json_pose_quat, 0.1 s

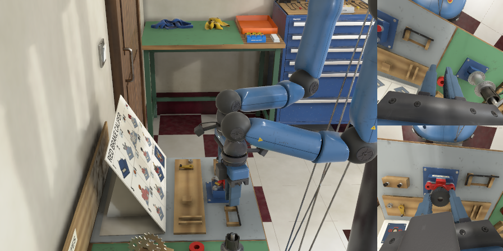R 408 -14 110, 0 0 -100, -26 97 -1, 38. L 412 201 141, 0 0 -100, -24 97 0, 19. Base. Camera 556 1164 881, -2 -88 -47, -100 3 -1
{"right": {"position": [0.408, -0.014, 0.110], "rotation": [0.001, -0.129, 0.992, -0.003], "gripper": 0.038}, "left": {"position": [0.412, 0.201, 0.141], "rotation": [0.000, -0.123, 0.992, 0.000], "gripper": 0.019}, "base": [0.000, 0.000, 0.000]}

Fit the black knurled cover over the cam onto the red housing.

{"right": {"position": [0.408, -0.014, 0.108], "rotation": [0.002, -0.127, 0.992, -0.003], "gripper": 0.028}}
